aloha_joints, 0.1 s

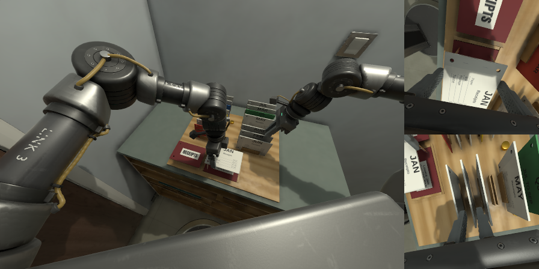R joints 107 69 -110 120 -66 6 81, 453 -377 149, 15 27 -95, 87 -50 0, 20. L joints 102 -17 -111 89 -58 13 -103, 409 -133 100, -6 -12 -99, 87 -50 1, 104. Torso joints 801. Base. Camera 125 -14 611, 62 -11 -78, -18 -98 0
[1.776, -0.293, -1.934, 1.546, -1.020, 0.230, -1.792, 0.95, 1.873, 1.203, -1.921, 2.091, -1.149, 0.111, 1.420, 0.18, 0.801, 0.000, 0.000, 0.000]

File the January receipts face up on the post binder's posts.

[1.768, -0.295, -1.940, 1.541, -1.017, 0.225, -1.795, 0.86, 1.862, 1.203, -1.924, 2.086, -1.140, 0.104, 1.413, 0.18, 0.801, 0.000, 0.000, 0.000]
